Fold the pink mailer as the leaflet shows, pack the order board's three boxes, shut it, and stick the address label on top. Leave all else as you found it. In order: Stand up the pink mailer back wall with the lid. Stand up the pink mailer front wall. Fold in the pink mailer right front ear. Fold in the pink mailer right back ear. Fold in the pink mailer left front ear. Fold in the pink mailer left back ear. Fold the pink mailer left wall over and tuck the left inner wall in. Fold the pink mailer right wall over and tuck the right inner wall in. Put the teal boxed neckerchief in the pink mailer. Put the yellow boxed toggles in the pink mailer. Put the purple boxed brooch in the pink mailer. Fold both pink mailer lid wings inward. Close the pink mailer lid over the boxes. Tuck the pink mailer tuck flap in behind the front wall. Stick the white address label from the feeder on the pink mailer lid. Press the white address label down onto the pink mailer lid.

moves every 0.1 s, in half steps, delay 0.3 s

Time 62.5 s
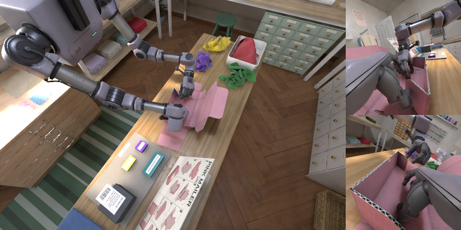C560 R504716372493597523542482589032t515515611i524580613m505544575r489540566l473538559e426655362 L507704396464578449485550586033t515487611i524421613m505456575r489460566l473462559e449666463

L559482578515486503500
Rt493491502 L551488589516476502500t500500501
L546500576517470497500
Rt494492502 L545510553516468495500
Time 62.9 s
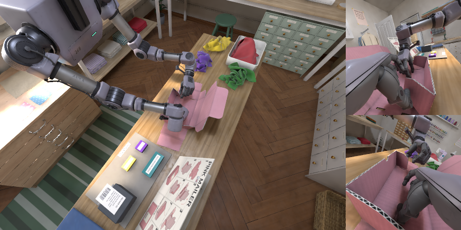C560 R504716372493597524542482589033t515514610i524580613m505544575r489540566l473538559e426655362 L511703400464579450482547587033t515487610i524421613m505456575r489460566l473462559e449665464

Rt494493501 L545512543518466493500
Rt494493502 L546514546518466493500
Rt494493501 L547512544518466493500
Rt495493501 L547514544518466493500
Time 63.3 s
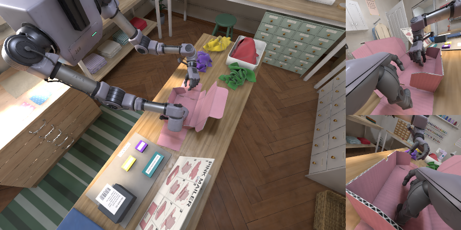C560 R504716372493597524542481589033t515514610i524580613m505544575r489540566l473538559e426655362 L522704416476585454464536586033t515487611i524421613m505456575r489460566l473462559e449665476

L546514546518466493500
L558522530523464492500
Rt495493500 L582542486536456494500
L583546447540458497500
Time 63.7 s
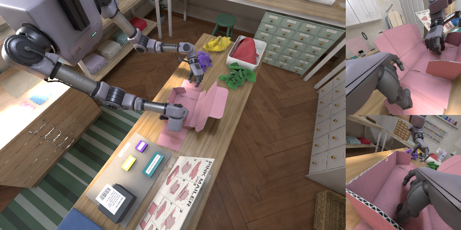C560 R504717372493597524542481589033t515514610i524580613m505544575r489540566l473538559e426655362 L533707426491592461444528578033t515487611i524421613m505456575r489460566l473462559e447665480

Rt496493500 L534522430526476499500
L480498446506496499500
Rt494491500 L448486489481522499500
L440480518463540500500
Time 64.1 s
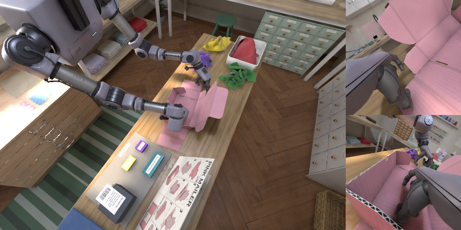C560 R504717372493597524542481589033t516514610i524580613m505544575r489540566l473538559e426655362 L549714422502598482425513564033t515487611i524421613m505456575r489460566l473462559e451665465

L438478514458546504500
L441482486461546506500
L448486459476542505500
L459490445490536503500i500500499
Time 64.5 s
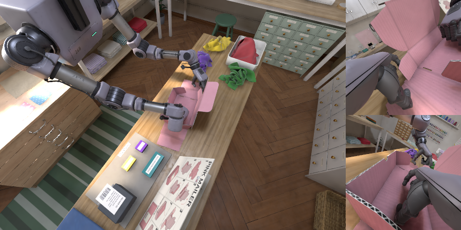C560 R504716372493597524542481589035t515512610i524580613m505544575r489540566l473538559e427654362 L537710420495593463440527575034t515487611i524420613m505456575r489460566l473462559e447666472

L472500433497532500500
L490510433499530502500
L509518437499526502500
L515514456500518500500
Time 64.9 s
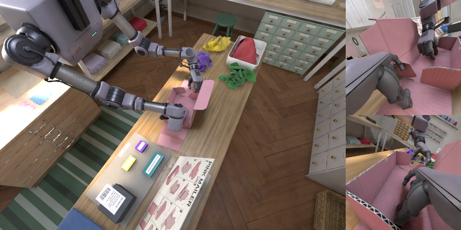C560 R504716372493597524542481589034t515513610i524580613m505544575r489540566l473538559e427654362 L528708409482588457462534586033t515487611i524421612m505456575r489460566l473462559e451664468

L499498509501496498500
L482484561502476501500
L484482597502464501500i500499501
L498482590500464500500
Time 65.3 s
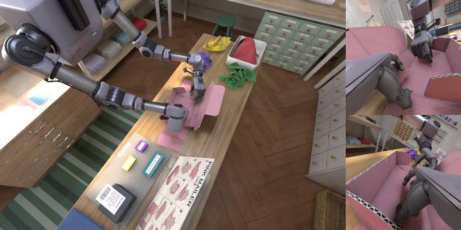C560 R504716372493597524542481589034t516513610i524580613m505544575r489540566l473538559e426655362 L530710401478588459471535589033t515487611i524421612m505456575r489460566l473462559e458660460

L502488556498478499500
hold
Li500501500
hold
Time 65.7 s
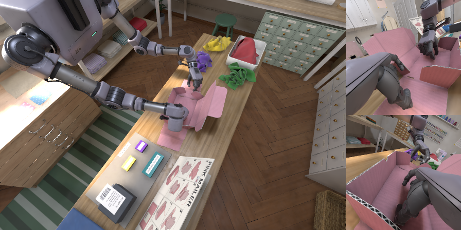C560 R504716372493597524542481589034t515512610i524580613m505544575r489540566l473538559e427654362 L528706418487589455452534581034t515487611i524420613m505456575r489460566l473462559e446666477

hold
hold
hold
L497500500
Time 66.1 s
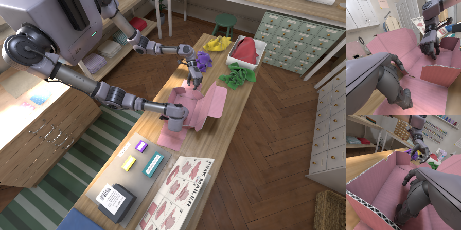C560 R504716372493597524542481589034t515513610i524580613m505544575r489540566l473538559e427654362 L528706418488588455452534581033t515487611i524421613m505456575r489460566l473462559e446666477

hold
L497502500
Rt496492500
hold
R494504495 L497492508496514495500
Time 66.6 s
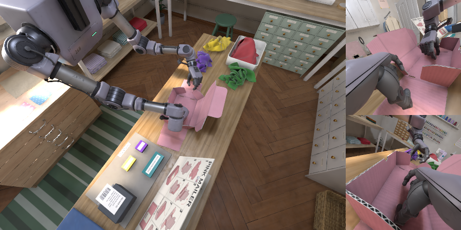C560 R504716372493597524542481589034t515513610i524580613m505544575r489540566l473538559e427654362 L528706418488588455452534581033t515486611i524421613m505456575r489460566l473462559e446666477

R495480494506502499500 L496482519493532485500
R501456496t497493499 L496474526493544480500
R507442498503502500500t502503500 L497472528491548479500
R517452500507512500500t504507501 L497474528489548477500
R529468501514526501500t504507501 L497474528491546479500
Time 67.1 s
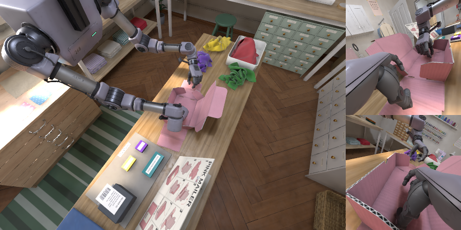C560 R503713371493597525543480588041t511506610i524580613m505544575r489540566l473538559e426655362 L528704421487588454468540586033t515486611i524421613m505456575r489460566l473462559e449665479

R533478499519532501500 L496476526491546479500
R537480500522534501500 L496474526491546479500
R539480504521534498500t500501500 L489492539491534486500
R538480506520536500500 L478516558490516497500
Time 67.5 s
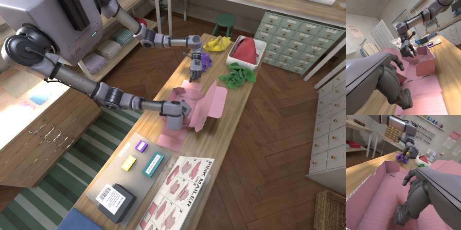C560 R509703372498594534556473578034t515512611i524580613m505544575r489540566l473538559e424656362 L527697428486587453511549586033t515486611i524421613m505456575r489460566l473462559e461656482

R534482505520536500500 L468532568489502505500
R535482503520534500500 L466534570489498505500
R541492495513524499500 L477542548492500504500
R547508490506512499500 L491554516495500504500
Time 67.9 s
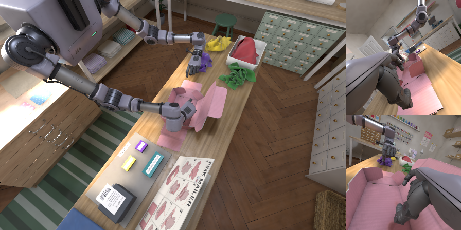C560 R517699373507589546572464559033t515513611i524580613m505544575r489540566l473538559e423657361 L523698437483584449527554580033t515486611i524421613m505456575r489460566l473462559e464653484

R547518483 L500550493497500500500
R544522480498500499500 L500540490
R538526486 L498522496
R535526489 L499508502
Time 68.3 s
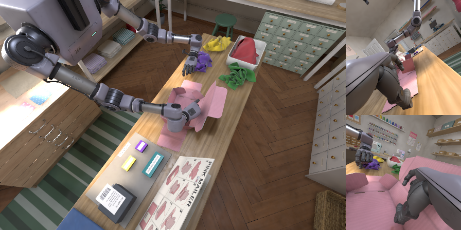C560 R526699372514584552580459545033t515513611i524580613m505544575r489540566l473538559e425656360 L519707444482581444525559577033t515487611i524421613m505456575r489460566l473462559e463653489

R521518491
R508508493
R497506500
hold
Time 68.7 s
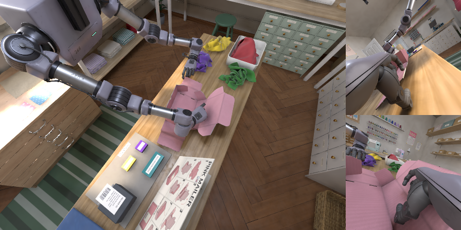C560 R535703369514585551579459545033t515513611i524580613m505544575r489540566l473538559e440639350 L519711444482581444525559577033t515487611i524421613m505456575r489460566l473462559e466652485

hold
hold
hold
hold
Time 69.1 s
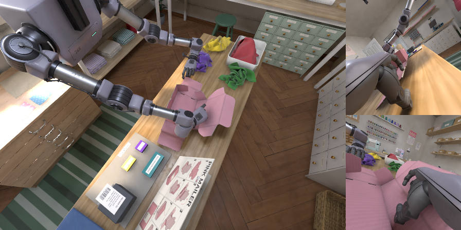C560 R534704369514585551579459545033t515513611i524580613m505544575r489540566l473538559e440638350 L519711444482581444525559577033t515487611i524421613m505456575r489460566l473462559e466652485

R502500501 L503500500
R503500500
hold
hold
hold
